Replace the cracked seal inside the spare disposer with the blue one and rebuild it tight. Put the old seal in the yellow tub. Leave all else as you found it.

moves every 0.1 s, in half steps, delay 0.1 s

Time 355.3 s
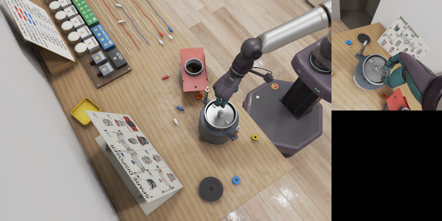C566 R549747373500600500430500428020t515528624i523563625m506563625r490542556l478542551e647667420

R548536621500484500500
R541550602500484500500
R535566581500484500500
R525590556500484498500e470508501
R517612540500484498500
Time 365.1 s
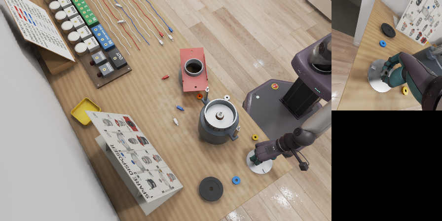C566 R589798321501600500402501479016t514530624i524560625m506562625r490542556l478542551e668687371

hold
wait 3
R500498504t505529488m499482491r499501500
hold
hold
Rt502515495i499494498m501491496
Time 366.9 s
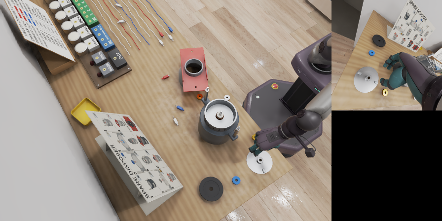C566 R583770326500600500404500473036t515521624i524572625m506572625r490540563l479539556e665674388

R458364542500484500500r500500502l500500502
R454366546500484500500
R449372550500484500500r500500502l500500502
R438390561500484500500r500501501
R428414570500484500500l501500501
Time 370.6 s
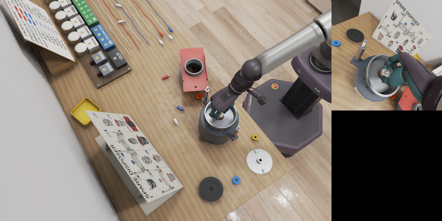C566 R545760362501600500415500447020t515529624i524564625m507565626r490540562l479540556e641671409

R506420497l500500498
R519410486500504500500r500501497l500500498
R537408471500506500500
R559414449500508500500r500501498l500501498
R576424434500510500500
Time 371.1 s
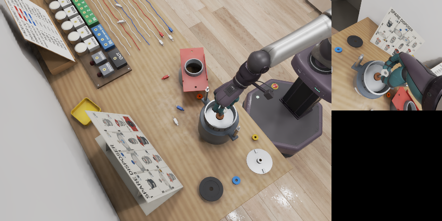C566 R547745359500600500414500448020t515528624i523564625m506564626r490541558l479540553e647669411

R589444422500512500500
R594466418500514500500t500511497r499501499l500501499
R591498420500516500500t500512497i500495499m500493497
R587526425500516500500t501513497m500492497
R578560435500516500500t501514496r500501499e529506466
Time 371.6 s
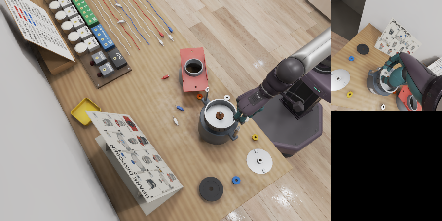C566 R564735344500600500410500456020t515529624i523563625m506564626r490542556l478542551e658666410

R569586442500514500500t501512497
R557608451500516500500t500510498i499497499m500494498
R550618458500516500500
R543624464500516500500
R543626468500514500500t501510497
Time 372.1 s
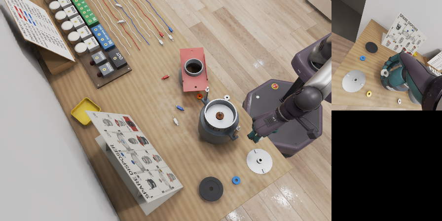C566 R578752331500600500406500467020t515528625i524563625m506564626r490543556l478542551e662669401

R541626469500514500500
R541626469500514500500
R536620473498512500500
R530612477498510500500
R519594486
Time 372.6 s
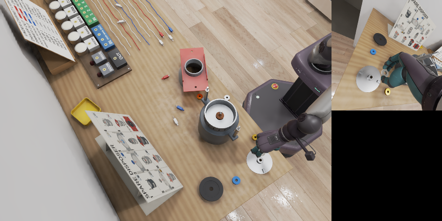C566 R586778324501600500403501476020t515529624i524563625m507564626r490543556l478542551e666677384

R511576493500504500500
R506554499
R502536500
R502518502
hold
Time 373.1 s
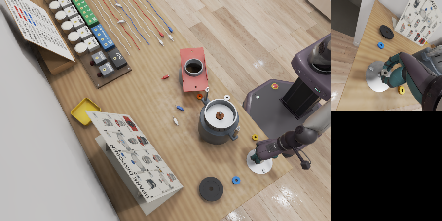C566 R589794322501600500402501479020t515529624i524563625m507564626r490543556l478542551e667685374

hold
hold
Rt500505499i500498500m500497499
R500496502t500499500i500499500m500499500
R500480502t500498500i500502500m500502500
R500456504500498502500t500496500i500504500m500504500
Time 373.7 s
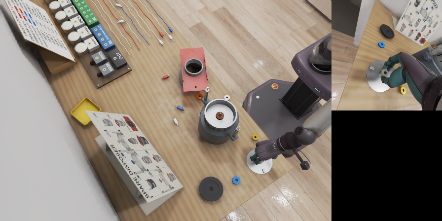C566 R589795322501600500402501479021t515527624i524564625m507565626r490543556l478542551e667685373

R493426507500496502500t500491500i500511500m500512500r500499502l500499501
R487404515500494500500i500510500m500511499r500497503l501497503
R476384524500492500500m500506499r500498506l500499504
R469372531500490500500r500499504l500499503
R465366537500486500500l500499505
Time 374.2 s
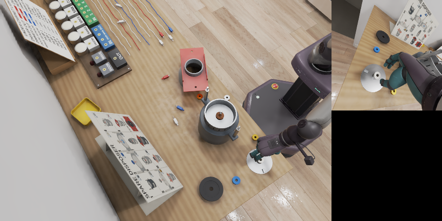C566 R587780323500600500403500477042t515518624i524575625m507576625r490540559l478540553e666678382

R462364539500486500500r500500502
R460362541500484500500r500500502l501500504
R458362541500484500500r500500502
R452368548500482500500r500500502
R443378555500482500500r500500502
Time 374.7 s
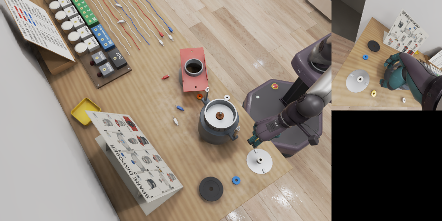C566 R579753330500600500406500467043t515517624i524575625m507576625r490540563l479539559e663669401

R430404568500484500500r500500502
R419432577500484500500
R408470588500484500500
R401500594498484500500
R401532594498486500500
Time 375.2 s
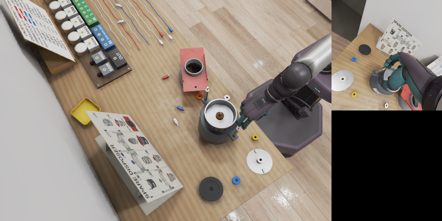C566 R564735344500600500410500456043t515517624i524575625m507576625r490540566l479539560e658667410

R408558588500488500500
R425578572500490500500
R447590554500492500500
R469594533
R486594517
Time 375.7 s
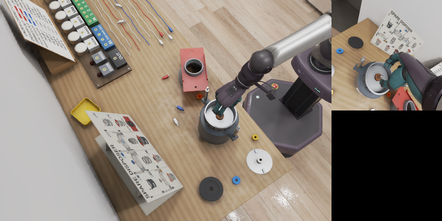C566 R547746360501600500414501448043t515517624i524575625m507576625r490540566l479539560e646669410

R497580508
R500564504500500502500
R502546502
R502534502
R502520502
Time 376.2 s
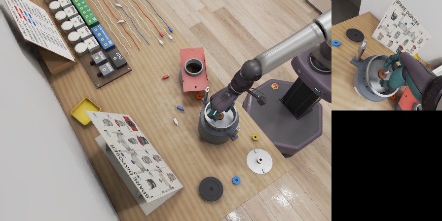C566 R545762361500600500415501447043t515517624i524575625m507576625r490540566l479539560e640672409

hold
hold
hold
Rt500505500i500495500m500495500
hold
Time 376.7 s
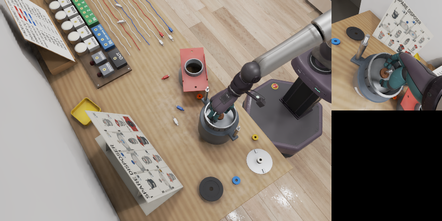C566 R545765362500600500415500447043t515517624i524575625m507576625r490540566l479539560e639672408

Rt500505500i500495500m500495500
Rt500504500i500495500m500495500
Rt500504500i500495500m500495500
Rt500505500i500495500m500495500
Rt500505500i500495500m499500500
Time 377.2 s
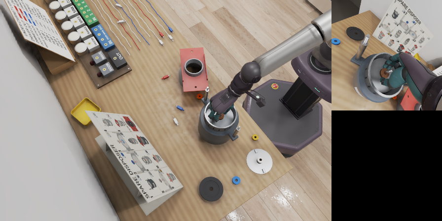C566 R545765361500600500415500447029t515523625i524567625m507568625r490540566l479539560e639672408

Rt500504499i500498499m500498499
Rt501510497i499496498m500495498r500500498l500500498
Rt501514496i499494498m500493497r500500497
R500498502t501511498i499495499m500495499r500500497l501500497
R500490502m500495498r500500497
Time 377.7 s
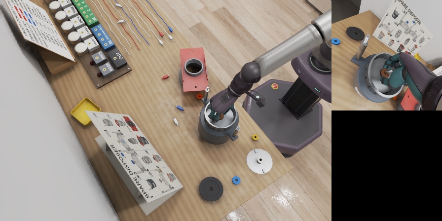C566 R545765361500600500415500447026t515525624i524566625m506567625r490540564l479539558e639672408

R500480502r500500497l501500498
R502466502r500500497l500500498
R502452502
R500432502r500501497l500500498
R500416498
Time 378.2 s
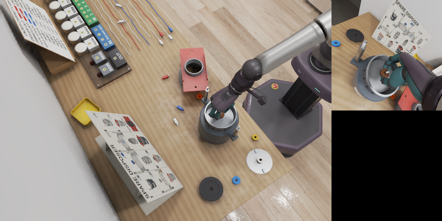C566 R545759361500600500415500447026t515525624i524566625m507567625r490540560l479540555e641671409

R503408484500504500500r500501498l500501498
R505408464500508500500
R508416434500514500500r499501498l500501498e521504464
R508426408500518500500
R510444388500520500500
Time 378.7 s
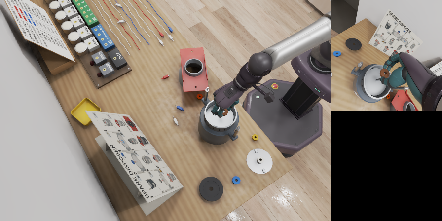C566 R545742355500600500412500452026t515525624i524566625m507567625r490541557l478541552e646670408

R510464382500522500500m499495499r500502499l500501499
R512498387500522500500
R511530395500524500500
R510566405500526500500
R509592416500528502500
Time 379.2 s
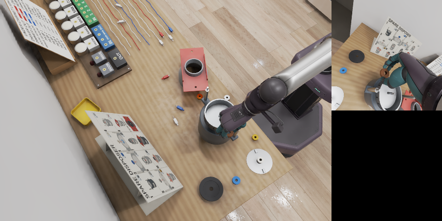C566 R547739331501600500406501466026t515525624i524566625m506567625r490543555l478542551e646676393

R508610426500528502500
R508620436498528502500
R505626446498528500500
R504630456500528500500
R505632464500526500500
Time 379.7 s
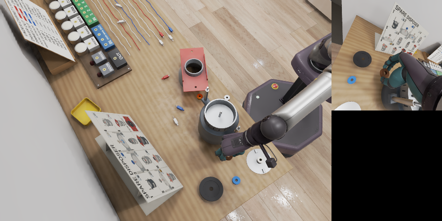C566 R548763316501600500401501486026t515525624i524566625m506567625r490543555l478542551e645688376

R505632470500524502500
R504626476500520502500
R502618482500518502500
R501600490500512500500
R503580494498508500500
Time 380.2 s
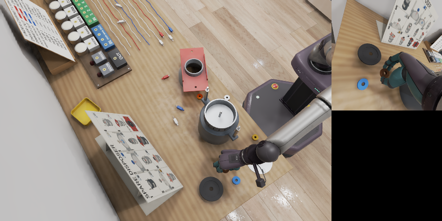C566 R549789310500600500400500502026t515525624i524566625m506567625r490543555l478542551e644704362

R502556500
R502536502
R502520502
R500508502
hold
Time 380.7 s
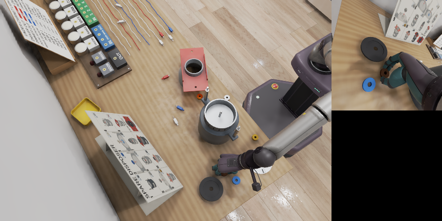C566 R549799310500600500400500504026t515525624i524566625m506567625r490543555l478542551e643711358

hold
Rt500505499i500497499m500497499
R502496502t500501500i500501500m500500501
R502480502500498500500t500498500i500502500m500502500
R504462502500496500500t500496500i500504500m500504500
R512448495500484500500t500490500i500511500m500511499r500499502l500499501
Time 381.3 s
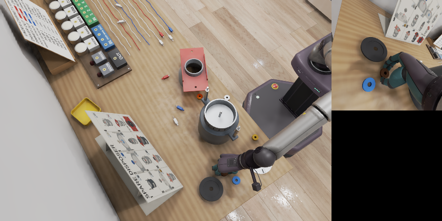C566 R549798310501600500400501504029t515523625i524568625m506569626r490543555l478542551e643710358

R523446488500470500500t500486500i500516500m500515500r500498506l501497503
R536458479500458502500t500489500i500512500r500499504l500499504
R544476474500454500500t500495500r500497504l501499503
R549492470500452500500r500499505l501499505
R547506470500452500500
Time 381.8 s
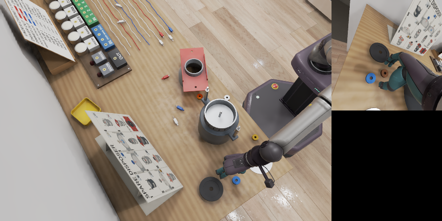C566 R555790306500600500402500480058t514510625i524583625m506584625r490540561l478540555e645701363

R538520477500458500500r500501503l500500504
R527532484498466500500r500500502
R517528491
R508516499498490500500
hold
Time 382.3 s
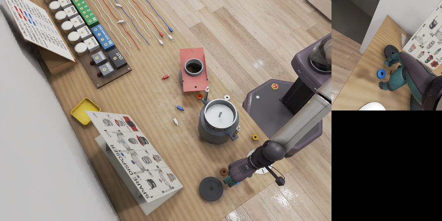C566 R561795302500600500410500457058t514510625i524583625m506584625r490540566l478539560e642698367

hold
hold
R500508500500500500500t501504500i500495500m500495500
R500516500
R502522500t500504500i500495500m500495500
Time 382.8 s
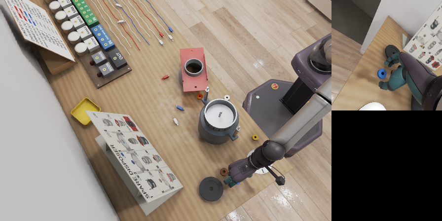C566 R562796302500600500410500456054t515512625i524581625m506581625r490540566l478539560e642698367

R502520500t500504500i500495500m500495500
Rt500504500i500495500m501495500
R500506502t500504500i500495500m501495500
Rt500504500i500495500m500495500
Rt500505500i500495500m500495500
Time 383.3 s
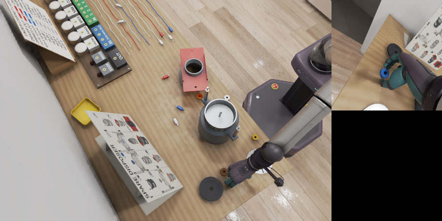C566 R562799301500600500410500456040t515518625i524573625m507574625r490540566l478539560e642700366

Rt500505500i500495500m500495500
Rt500505500i500495500m500495500
Rt500505500i500495500m500495500
Rt500506500i500495500m500494500
Rt500502500i500499500m500499500
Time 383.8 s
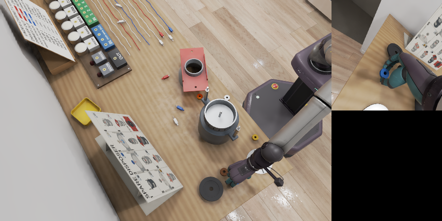C566 R562799301500600500410500456028t515523625i524566626m506567626r490540566l478539560e641700366

Rt500508498i499498499m500497498r500500499l501500499
Rt501514496i499495498m499494497r500500497l501500497
Rt501518495i499492498m499492497
Rt501516496r500500497l501500497
Rt501516496m500491497r500500497l501500497
R502488502r500500497
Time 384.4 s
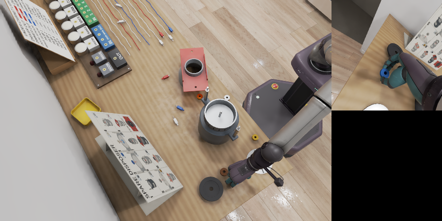C566 R562799301500600500410500456025t515525624i524565625m506566625r490540563l479539557e641700366

R502478504r500500497l500500498
R499460506
R497444512r500501497l500500498
R494422520500498500500
R493404530
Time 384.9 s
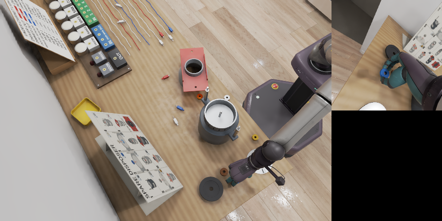C566 R561794302500600500410500456025t515525624i524565625m506566625r490540559l479539553e642697368

R491388539500496500500i498492498r499501499l500501499
R488378547
R487372553500496500500
R487372555500496500500r500501499l500501499
R485372559500496500500
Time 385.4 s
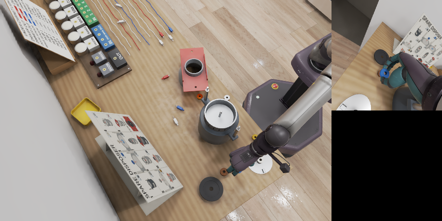C566 R559772309500600500411500454025t515525624i524565626m506566625r490541557l479540552e643686379

R485374561500496500500
R482376565500496500500
R482380571500496500500
R479390578500496498500
R478406588500494498500
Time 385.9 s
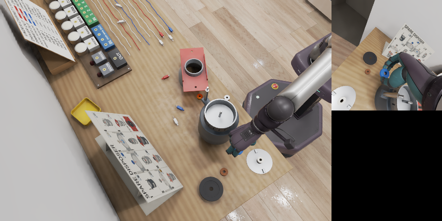C566 R556747321500600500412500452025t515525624i524565626m506566625r490542556l478541551e645676393

R473434600
R470464612500496500500
R469496620500496500500e506482549
R467520624
R470540616
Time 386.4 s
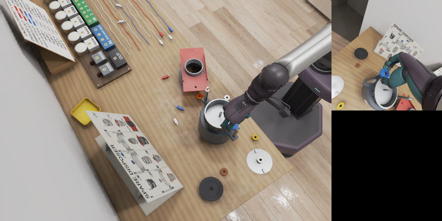C566 R550735341500600500414500449025t515525624i524565626m506566625r490542556l478541551e646670406

R473554600500498500500
R481560575
R490558549500498500500
R496548528
R499536514
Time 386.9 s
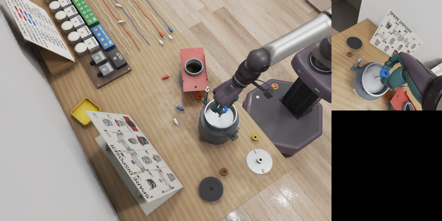C566 R545745360501600500415500447025t515525624i524565626m506566625r490542556l478541551e645669412

R499520506
hold
hold
hold
hold
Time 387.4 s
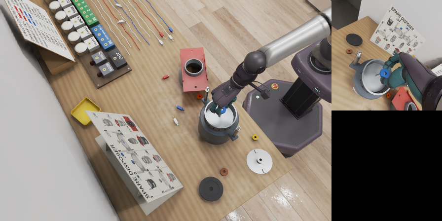C566 R545750362500600500415500447025t515525624i524565626m506566625r490542556l478541551e644670412

R502506500
R502512498
R502518498
R502520500
R502520502
R502518502
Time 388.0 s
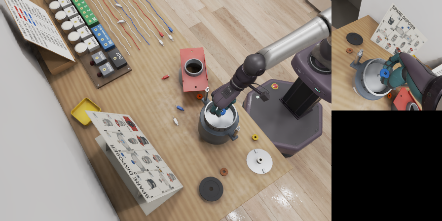C566 R545753361501600500415501447025t515525624i524565626m506566625r490542556l478541551e643670411

R502512502
hold
R502502502
hold
Rt500516496r500501500l500501500
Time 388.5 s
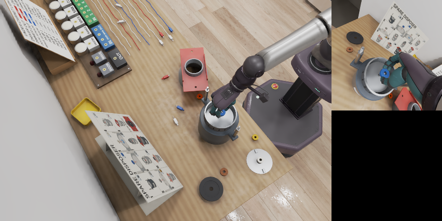C566 R545755361500600500415500447025t515525624i524565626m506566625r490542556l478541551e642670411

hold
hold
R500500502
R498502502
hold
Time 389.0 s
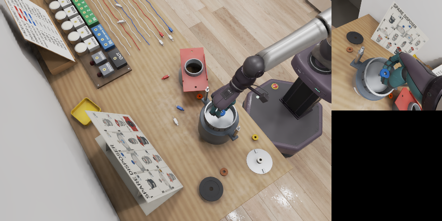C566 R545755361500600500415500447025t514525624i523564626m506566625r490543556l478542551e642670411

R500504502
R502504500
R502508502
R502510502
R502512502
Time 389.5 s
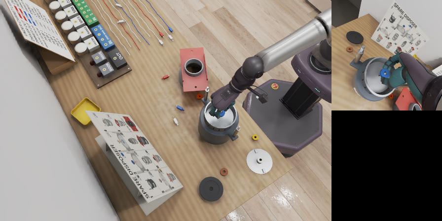C566 R545756361501600500415501447025t514525624i523564626m506566625r490543556l478542551e641671410

R500514502
R500514502
R500514502
R502514502
R502514502
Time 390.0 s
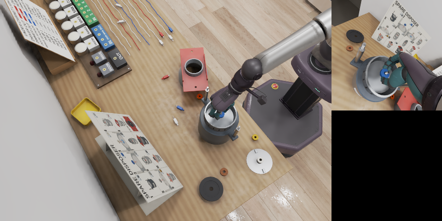C566 R545760361501600500415501447025t514525624i523564626m506566625r490543556l478542551e640671410

R502514502
R502514502
R502514502t502516496i499492497
R502514502
R500512502
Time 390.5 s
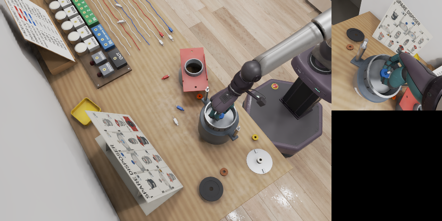C566 R545763361501600500415501447025t514525624i524564625m506566625r490543556l478542551e639672410

R500510502
hold
R502504502
R502502502
hold
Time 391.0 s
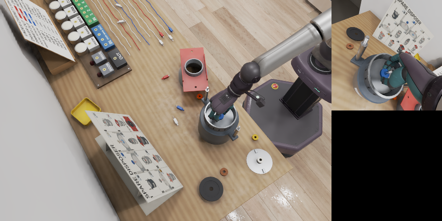C566 R545765361500600500415500447025t514525624i524564625m506566625r490543556l478542551e638672409

hold
Rt502514497i499493498m500492497
R502496502500498500500t501506499i500497499m500496499
R502480502t500499500i500501500m500501500
R502458502t500498500i500503500m500503500
R500430502t500496500i500505500m500505500
